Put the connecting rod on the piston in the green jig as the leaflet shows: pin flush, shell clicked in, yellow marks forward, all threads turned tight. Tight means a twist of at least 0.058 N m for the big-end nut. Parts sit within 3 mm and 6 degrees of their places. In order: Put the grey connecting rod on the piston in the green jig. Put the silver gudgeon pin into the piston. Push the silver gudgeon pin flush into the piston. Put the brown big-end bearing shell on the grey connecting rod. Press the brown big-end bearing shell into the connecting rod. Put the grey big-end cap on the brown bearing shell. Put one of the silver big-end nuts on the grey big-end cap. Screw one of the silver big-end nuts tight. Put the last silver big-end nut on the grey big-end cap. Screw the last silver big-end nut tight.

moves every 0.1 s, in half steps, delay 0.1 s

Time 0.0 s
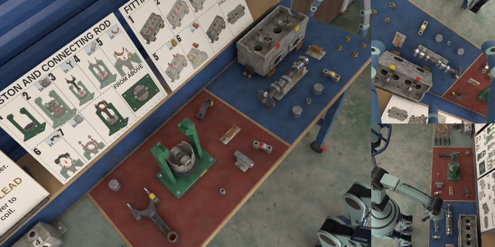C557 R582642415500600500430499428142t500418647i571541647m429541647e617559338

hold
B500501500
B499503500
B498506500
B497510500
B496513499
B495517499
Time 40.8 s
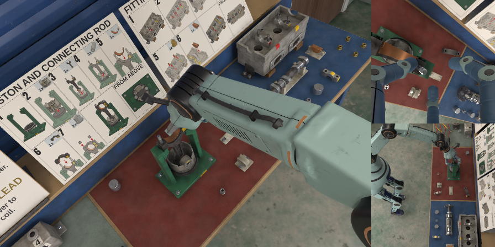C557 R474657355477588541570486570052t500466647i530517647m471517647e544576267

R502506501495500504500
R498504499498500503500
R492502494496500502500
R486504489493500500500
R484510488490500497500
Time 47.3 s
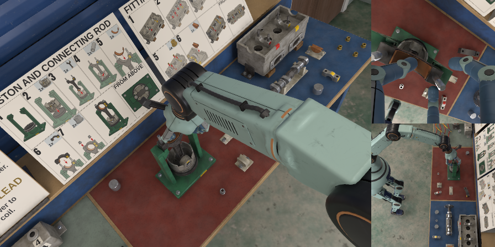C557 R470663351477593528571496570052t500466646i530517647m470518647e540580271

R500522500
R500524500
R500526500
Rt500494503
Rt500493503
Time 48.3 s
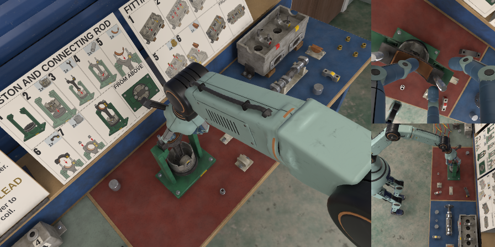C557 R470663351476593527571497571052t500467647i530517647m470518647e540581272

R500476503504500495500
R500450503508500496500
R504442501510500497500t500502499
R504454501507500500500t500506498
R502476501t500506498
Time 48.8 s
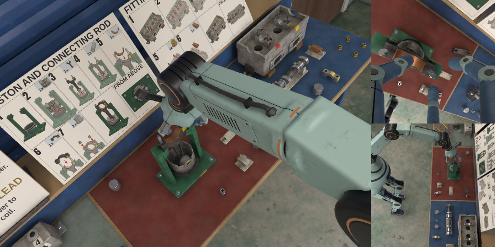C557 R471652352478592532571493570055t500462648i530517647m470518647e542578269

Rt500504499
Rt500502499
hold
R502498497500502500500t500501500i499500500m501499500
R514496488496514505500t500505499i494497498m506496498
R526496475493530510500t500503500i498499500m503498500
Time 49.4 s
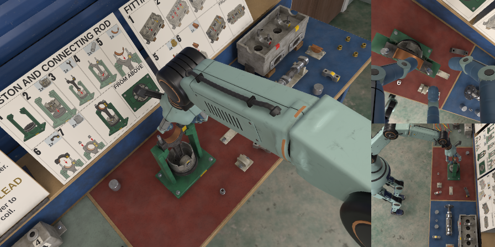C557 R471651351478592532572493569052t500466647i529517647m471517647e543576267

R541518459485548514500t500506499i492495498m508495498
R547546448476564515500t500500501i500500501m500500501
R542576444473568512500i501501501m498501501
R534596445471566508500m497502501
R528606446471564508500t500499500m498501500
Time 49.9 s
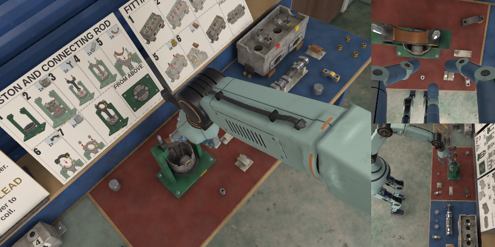C557 R482663339482595526596512523044t500469647i526515647m474515647e547572263

R525606446471562508500
R525602446472562507500
R525598451475560506500
R519576462481548506500
R513552472486532502500
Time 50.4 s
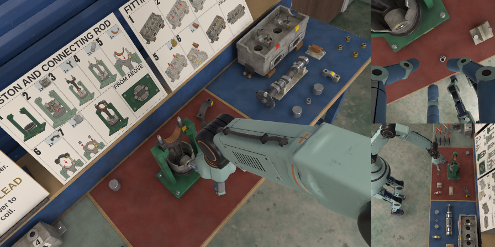C557 R489691324486598511591517463046t500469647i527516647m473516647e544576267

R506526485493516500500
hold
hold
hold
B501499500
B502495500
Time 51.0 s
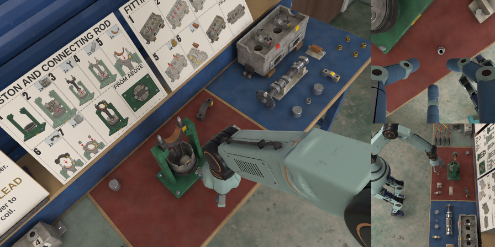C557 R490696321487599508587516453046t500469647i527516647m473516647e543577268

B504489500
B507483501
B510478501
B511474501
B513471501
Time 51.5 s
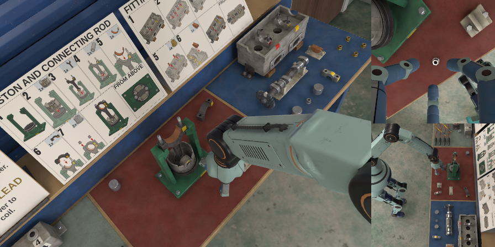C557 R494696331487599508587515453046t500469647i527516647m473516647e547577277

B514468501
B515466502
B515465502
B515465501
B515465501
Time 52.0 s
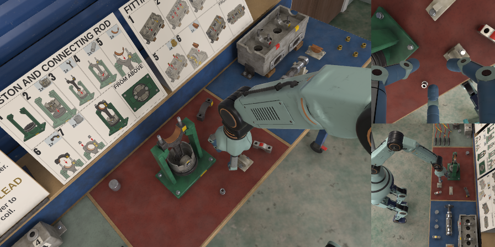C557 R501696349486599508587515453046t500469647i527516647m473516647e554577296

B515467501
B513470501
B512472501
B510476501
B508481501
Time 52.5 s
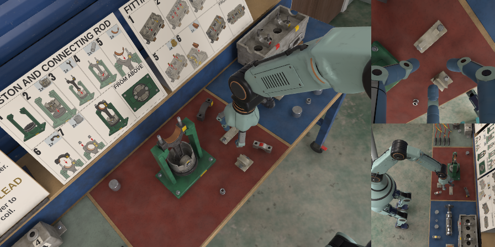C557 R507696366486599507587515454046t500469647i527516647m473516647e561577313

B506487501
B504492501
hold
hold
R497500500
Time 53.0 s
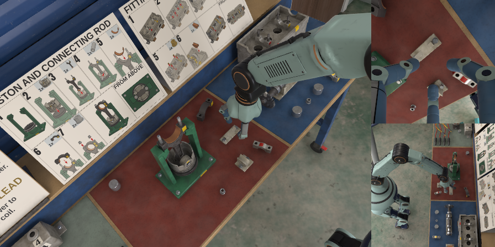C557 R509696369486599507587515454046t500469647i527516647m473516647e562577316

R482502517
R464506538
R440510563498500499500
R420512583
R413514592
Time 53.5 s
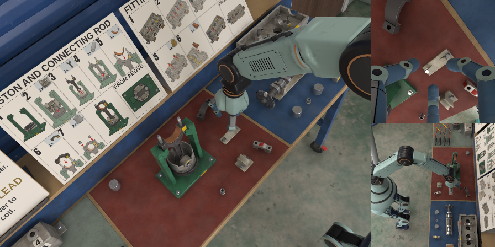C557 R496697382487599506588514454046t500469647i527516647m473516647e554588325

R415514589
R433512569
R454508548503500502500
R476504525
hold
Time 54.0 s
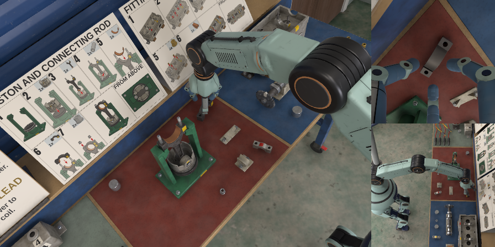C557 R481700399487599507588515454046t500469647i527516647m473516647e545607335

hold
hold
R500506500
R502512501
R503520500
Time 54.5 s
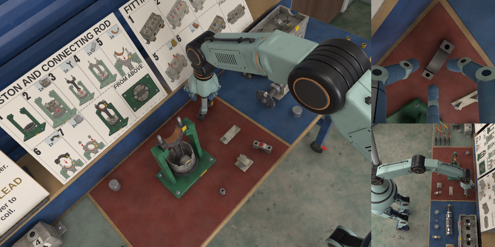C557 R481702399487599507588515454046t500469647i527516647m473516647e545608335

R506528499502502501500
R507532498
R507530498
R504524501
R503518500
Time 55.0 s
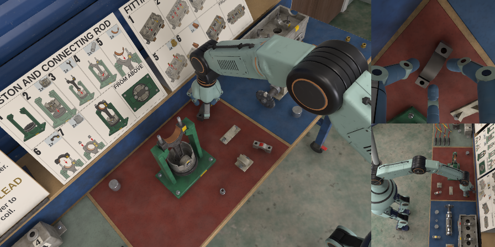C557 R482709398486599508587516453046t500469647i527516647m473516647e545609336

hold
hold
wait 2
Rt500506500i495497500m504498500
hold
Rt500506500i495497500m504498500
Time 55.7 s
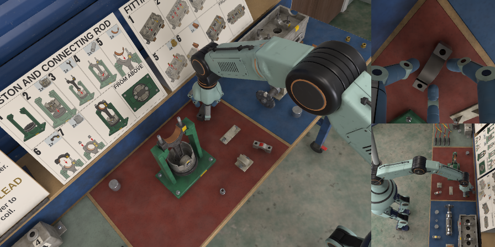C557 R483710398486599508587516453042t500471647i525515647m474515647e545610336

Rt500506500i495497500m504497500
Rt500506500i495497500m504497500
Rt500501500i495497500m504497500
Ri495496499m505497500
Ri494496499m505497500
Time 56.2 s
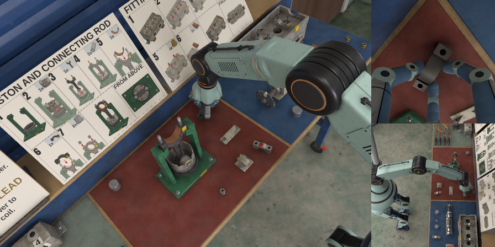C557 R482710398486599508587516453031t500476648i519512647m479512647e545609336

Ri494496499m505497499
Rt500501499i495496499m505497499
Ri495496499m505496499
Ri495496499m505497500
Ri495496499m505497499
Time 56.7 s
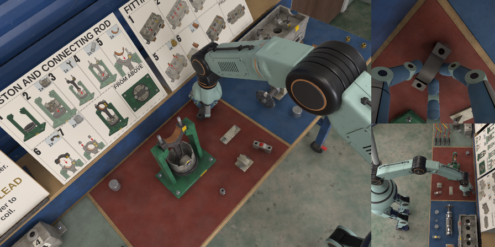C557 R483710398486599508587516453024t500474647i513509647m485509647e545609336

Ri495496499m505496499
Ri495495499m505496499
Ri495495499
Rt500508498i493494496m506495497
Rt500519492i482488487m517489488
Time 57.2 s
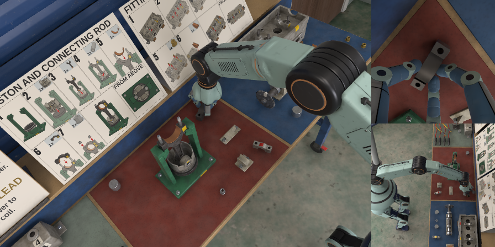C557 R483710398486599508587516453019t500472648i509507648m489507647e545609336

Rt500528486i473482476m526483478
Rt500530484i474481476m526482477
Rt500530484i476481477m524482478
Ri477481478m523482479
Rt500528485i477480478
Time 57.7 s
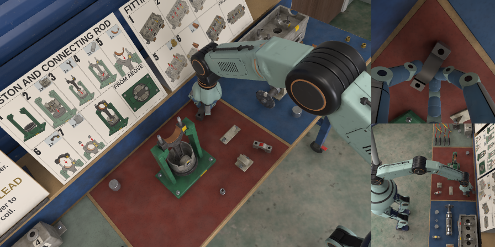C557 R482710398486599508587516453012t500475647i505507645m494506644e545610336

Rm523481479
hold
R500496500
R500484500i478479478
R500466500500498500500
R501450496501486498500t500529485i478479479m522480480
R502440491502468497500
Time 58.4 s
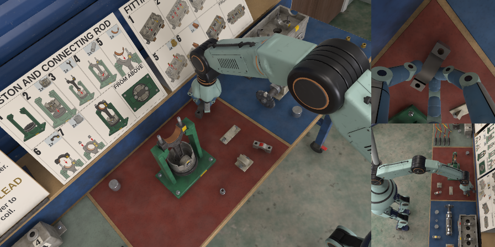C557 R482704398486599508589516457012t500475647i505506645m494506644e546606335

R498442486505444496500
R496452482506426495500
R496460479508416493500
R497460478508412493500i479478479m521480480
R498462479508414493500
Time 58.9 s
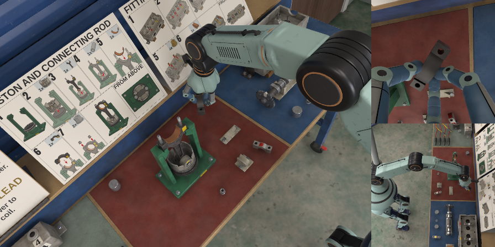C557 R482691393487599505596512525012t500475647i505506645m494506644e547599331

R498460479508412496500
R497462478508412496500
R497462478509412494500t500530484i480478480m520480481
R497462478509412494500
R497460478508412493500
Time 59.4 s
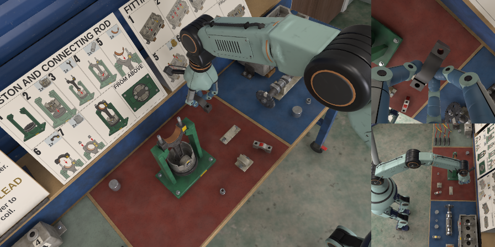C557 R481680387488599503546503589012t500474647i505506645m494506644e549594327

R497460478509412494500
R497460478509412494500
R497458478510414493500i481478481m519480482
R497458478510414493500
R497460478509414492500
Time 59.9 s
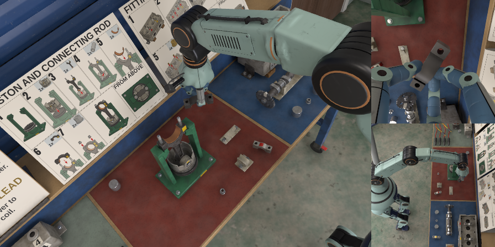C557 R480669381491599504465493593012t500474647i505506645m494506644e550589322

R495460476509412492500
R494462475509412492500
R495462476510412490500i482477481m518479482
R494466475510412490500
R492466474509414492500
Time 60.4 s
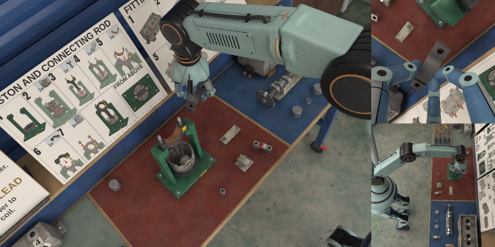C557 R479659374494600508407492536011t500474647i505506645m494505644e550585316

R490468473509412492500t500531483i483478482m518480483
R490470470507414490500
R488470469508414489500
R488472469508414489500i484477482m517480483
R487472465507412490500
